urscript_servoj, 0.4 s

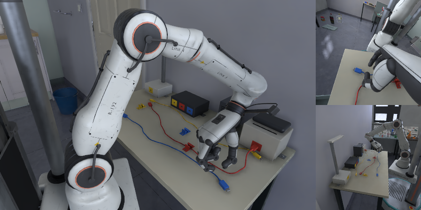R joints -6 19 102 -52 121 151, 449 -46 37, 0 -29 -96, -100 -2 1, 12, tips 25 43 155, 25 91 156, 9 61 105, -14 57 94, -31 55 84. Torso joints 329. Base. Camera 117 -435 530, 26 84 -48, 96 -29 2
servoj([-0.0983, 0.3348, 1.7824, -0.9149, 2.1148, 2.6319])
rq_move(232)
set_thumb([0.025, 0.043, 0.155])
set_index([0.025, 0.091, 0.156])
set_middle([0.009, 0.061, 0.105])
set_ring([-0.014, 0.057, 0.094])
set_little([-0.031, 0.055, 0.084])
set_torso([0.329])
set_base([0.000, 0.000, 0.0000])

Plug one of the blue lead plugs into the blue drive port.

servoj([-0.0951, 0.3407, 1.7768, -0.9234, 2.1174, 2.6428])
rq_move(233)
set_thumb([0.025, 0.043, 0.154])
set_index([0.025, 0.090, 0.155])
set_little([-0.030, 0.055, 0.084])
set_base([0.000, 0.000, 0.0002])
